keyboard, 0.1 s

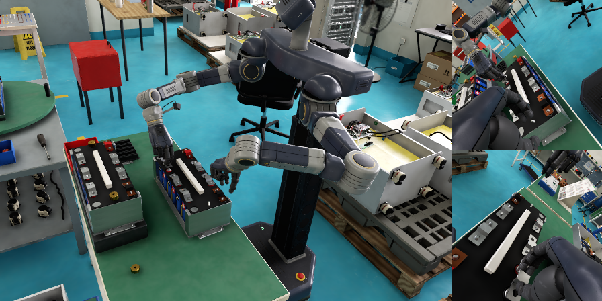R -185 810 1148, 0 100 0, 50 0 -87, 14, tips 15 33 124, 23 62 125, 6 62 125, -10 43 56, -22 42 51. L 48 730 905, 0 100 0, 46 0 -89, 29, tips 15 -25 124, 23 -68 125, 6 -69 125, -10 -41 66, -22 -39 60. Base. Camera 962, 3 55 83, 100 -6 0

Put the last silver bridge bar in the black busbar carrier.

R> f2 x14
